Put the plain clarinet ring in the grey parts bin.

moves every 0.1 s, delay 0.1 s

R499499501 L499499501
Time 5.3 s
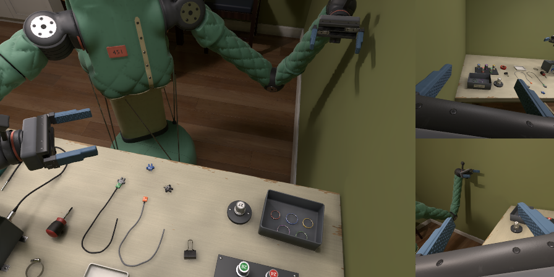C551 R436619352594507534535493406110e279670374 L586621427466507406407512534110e576729526

L495501497501499500500
L489504491503498500500
L482508484505497500500
L476511479507496500500
L471514473509495500500
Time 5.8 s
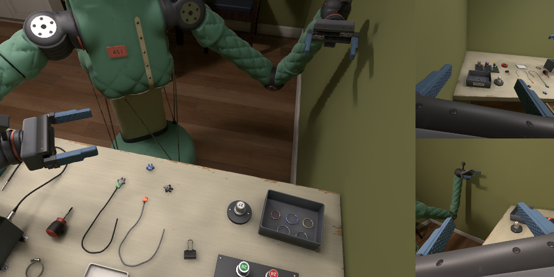C551 R436619352594507534535493406110e279670374 L582623423469511406406511532110e577729527

L467517469510495500500e510488500
L465519467510494500500e512486496
L464520466511494500500e515482493
L465519467511494500500e517479488
L466519467511493500500e516479480
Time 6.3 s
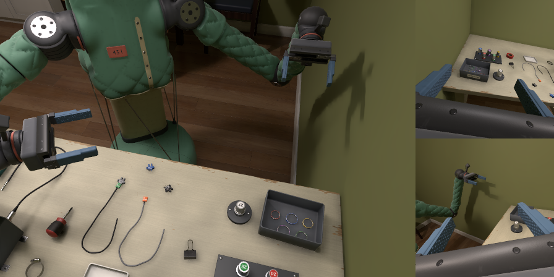C551 R436619352594507534535493406110e279670374 L564634405479530407403505523110e583722527

L465521466511493500500e515480472
L466521465511494500460e512483464
L467521465511494500460e507487456
L467522464511494500466e501491449
L468522465511494500500e495496445
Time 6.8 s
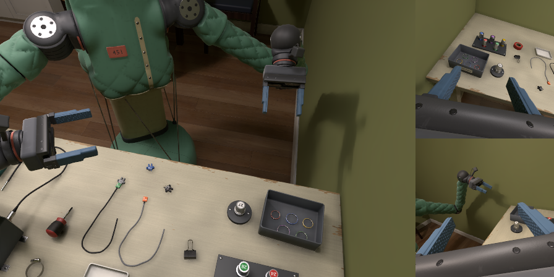C551 R436619352594507534535493406110e279670374 L546646386490549413401501512071e589712512

L469522465511494500500
L469523465511494501500
L470525464511494501500
L473526464511494500500
L475527463511493500500
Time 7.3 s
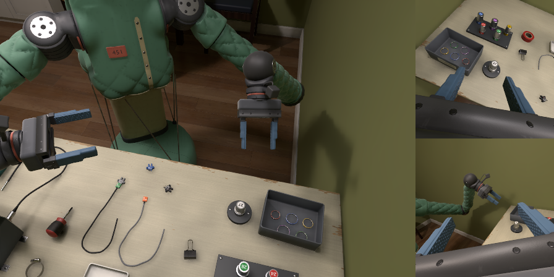C551 R436619352594507534535493406110e279669374 L531659368498564423400499502068e585711483

L479527466510494500500
L483527469509495500500e492490469
L489524474508496500500e497488478
L495519480505497500500e494496484
R501498502 L498514486503498501500
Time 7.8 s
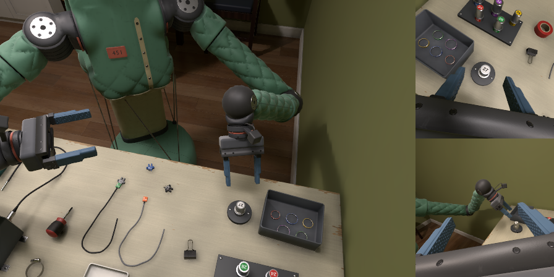C551 R436619352594507534535493406110e278669374 L520674348506577437400500491068e578708464

L500508492
L501503497
hold
L501499501
hold
hold
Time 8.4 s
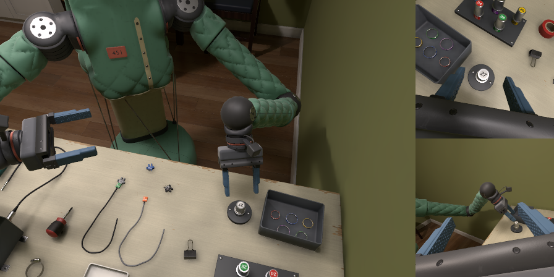C551 R436619352594507534535493406110e278669374 L520678345506578438401500489068e576709461

hold
hold
L501497503
hold
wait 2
L500506498
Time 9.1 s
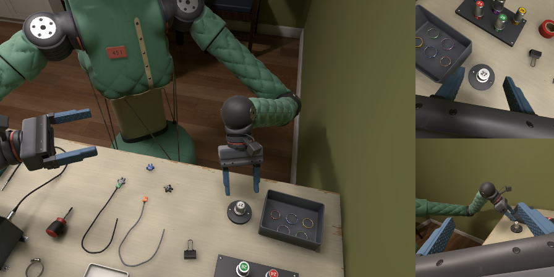C551 R436619352594507534535493406110e279669374 L520678345506578438401500489068e576708462

L500514495
L501523491
L501528490
L501526492
L500520495
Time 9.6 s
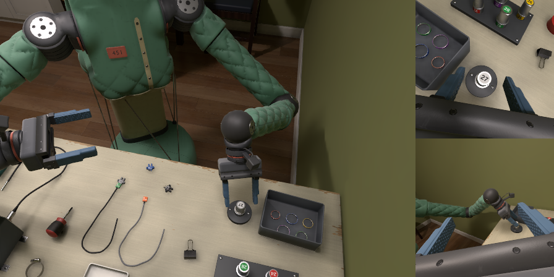C551 R436619352594507534535493406110e279669374 L520687342506578438401500489068e575712464

L500512497
L500506500
hold
hold
L501498501500500500492
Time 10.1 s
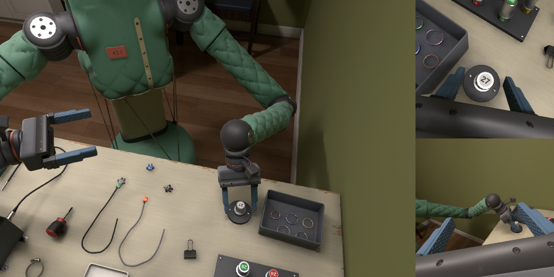C551 R436619352594507534535493406110e279669374 L520694340506578438401500489068e574715466

hold
hold
L500499501499500500492
hold
L500499501500500500492
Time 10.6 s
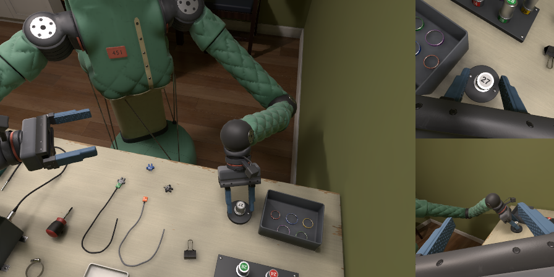C551 R436619352594507534535493406110e279669374 L520694340507578438401500489052e574715466

hold
L500498501500500500492
hold
L501498501500500500492
hold
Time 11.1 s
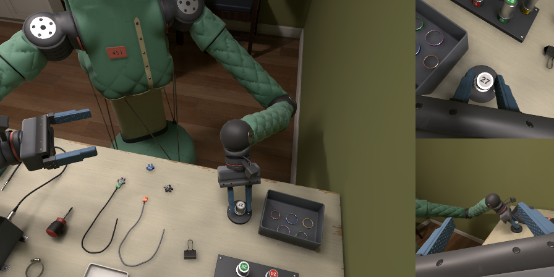C551 R436619352594507534535493406110e279669374 L520694340507578438401500489036e574715465

L501499501500500500492
hold
L500499502500500500492
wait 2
L500495501
L500491501
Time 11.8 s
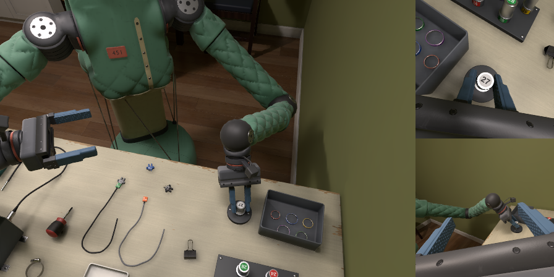C551 R436619352594507534535493406110e279669374 L520694340507578438401500489029e574714466

L500487501
L500484501
L500480501
L500478501
L500477501
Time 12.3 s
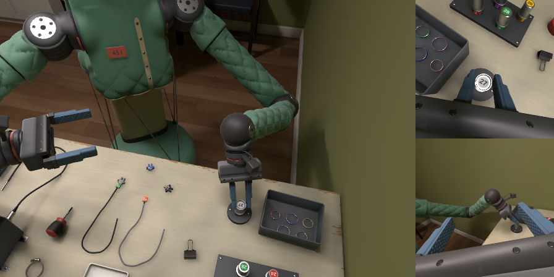C551 R436619352594507534535493406110e279669374 L520686340507578438401500489029e574711462

L502478501
L509480499
L517482496500499500500e501493494
L528485493502496501500
L538489489503494501500
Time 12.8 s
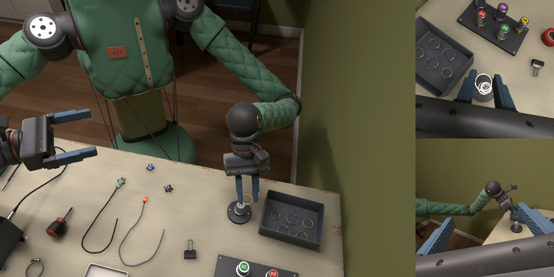C551 R436619352594507534535493406110e279669374 L523677339507578438401500489029e576706458

L546493486504493501500
L549497486504493501500
L548500486504493500500
L546502487504493500500
L540506489503494500500
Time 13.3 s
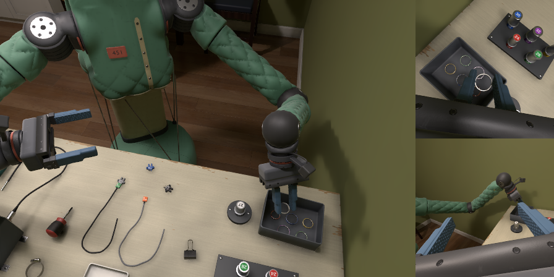C551 R436619352594507534535493406110e278669374 L549675330513584447403500476029e579699457

L530508492502495501500e498500497
L520509495502497500500
L511508498501498500500
L505504500
hold
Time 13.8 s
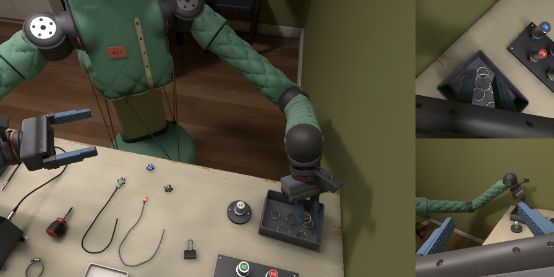C551 R436619352594507534535493406110e278669374 L561680326516586451405500470029e580698457

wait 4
L500499501
hold
hold
hold
L501508500
L502517499
L502526499
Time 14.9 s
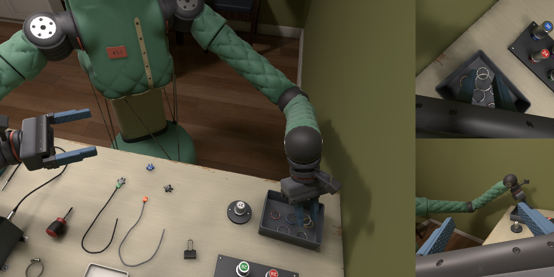C551 R436619352594507534535493406110e278669374 L561682326516586451405500469029e580698458

L501529500
L501526501
L501519502
L500513501
L500507501
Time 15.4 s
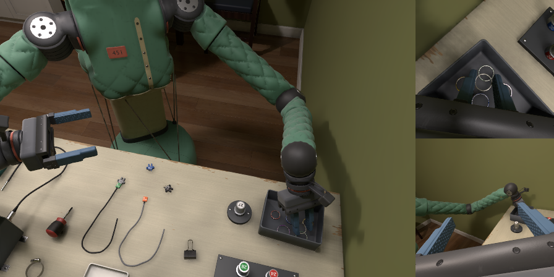C551 R436619352594507534535493406110e278669374 L561696325516586451405500469029e579704462

L500503501
hold
hold
L500499501500500500510
L500499501500500500509
hold
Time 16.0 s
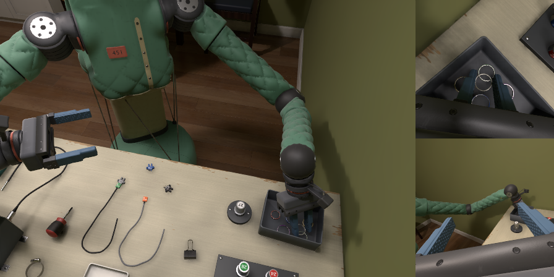C551 R436619352594507534535493406110e278669374 L561697325516586451405500469037e579705463

hold
L500497501
L500492501
L501486501e496498491
L501478502
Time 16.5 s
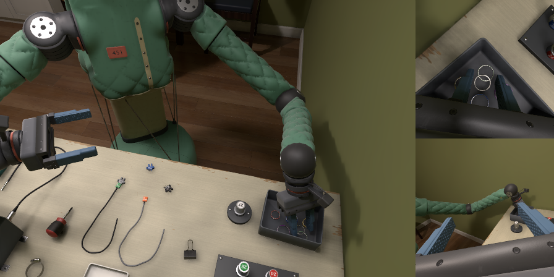C551 R436619352594507534535493406110e278669374 L561696325516586451405500469038e579704462

L500471502500500500540
L499462503498500499540
L496458506496500499540
L490458513494500498540
L485463519493500498540
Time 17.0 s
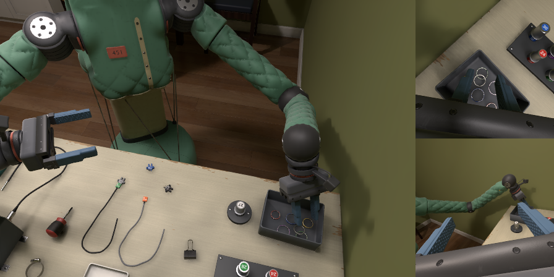C551 R436619352594507534535493406110e278669374 L560678327517583448405500469038e580699459

L483471521493500498540
L484479519495500498540e499504502
L487486515496500499532
L490492511497500500500
L495495507
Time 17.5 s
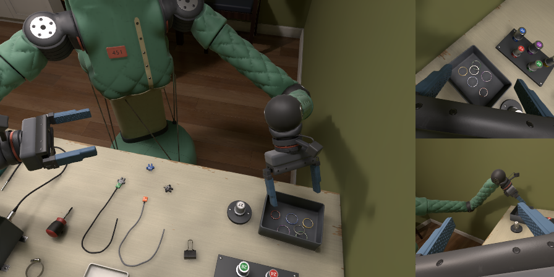C551 R436619352594507534535493406110e278669374 L552667335520577440405500469110e582698461

hold
hold
L501499501
hold
hold
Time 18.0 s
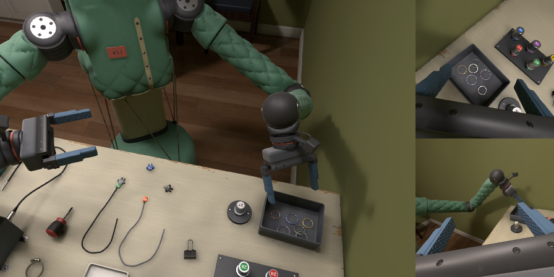C551 R436619352594507534535493406110e278669374 L551666337520577439405500469110e582698462

hold
hold
hold
hold
hold
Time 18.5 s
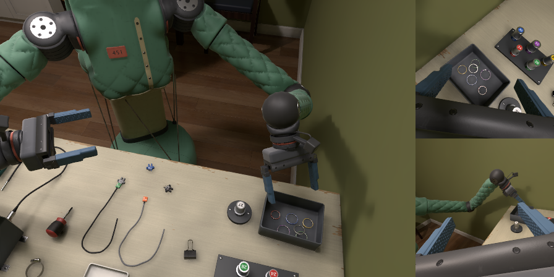C551 R436619352594507534535493406110e278669374 L551666337520577439405500469110e582698462

done
